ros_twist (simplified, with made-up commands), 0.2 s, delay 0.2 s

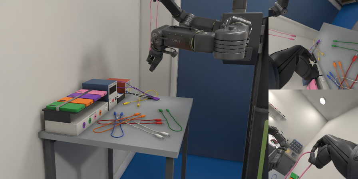R 477 -12 1397, 2 71 -70, 2 70 71, 0, tips 14 32 91, 16 43 92, 6 38 54, -8 35 48, -18 34 44. L 422 255 1056, 42 0 -91, 0 100 0, 6, tips 15 -26 91, 15 -52 92, 5 -37 62, -8 -34 55, -18 -33 50. Base. Camera 175 1391 1255, 27 -93 -24, -96 -28 1

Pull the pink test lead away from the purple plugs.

right_twist: {linear: {x: -0.031, y: 0.174, z: -0.211}, angular: {x: -0.69, y: 0.04, z: 0.01}}
right_gripper: {position: 0.000}
right_thumb: {thumb_x: 0.000, thumb_y: 0.000, thumb_z: 0.000}
right_index: {index_x: 0.000, index_y: 0.000, index_z: 0.000}
right_middle: {middle_x: 0.000, middle_y: 0.000, middle_z: 0.000}
right_ring: {ring_x: 0.000, ring_y: 0.000, ring_z: 0.000}
right_little: {little_x: 0.000, little_y: 0.000, little_z: 0.000}
left_twist: {linear: {x: -0.009, y: 0.031, z: 0.021}, angular: {x: 0.00, y: 0.00, z: 0.00}}
left_gripper: {position: 0.006}
left_thumb: {thumb_x: 0.000, thumb_y: 0.000, thumb_z: 0.000}
left_index: {index_x: 0.000, index_y: 0.000, index_z: 0.000}
left_middle: {middle_x: 0.000, middle_y: 0.000, middle_z: 0.000}
left_ring: {ring_x: 0.000, ring_y: 0.000, ring_z: 0.000}
left_little: {little_x: 0.000, little_y: 0.000, little_z: 0.000}
cmd_vel: {linear: {x: 0.000, y: 0.000}, angular: {z: 0.00}}
